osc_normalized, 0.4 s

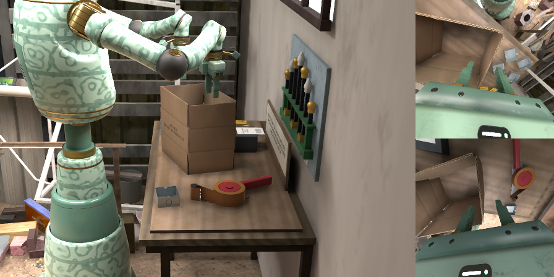R 440 -274 1140, 1 1 -100, 4 -100 -1, 48. L 416 -16 1139, 0 0 -100, -3 100 0, 48. Base. Camera -274 -1901 1693, 37 85 -38, 92 -39 2

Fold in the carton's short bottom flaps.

[0.061, 0.048, -0.286, -0.001, 0.007, -0.223, 0.13, 0.084, 0.073, -0.280, -0.007, -0.011, -0.221, 0.13, 0.000, 0.000, 0.000]
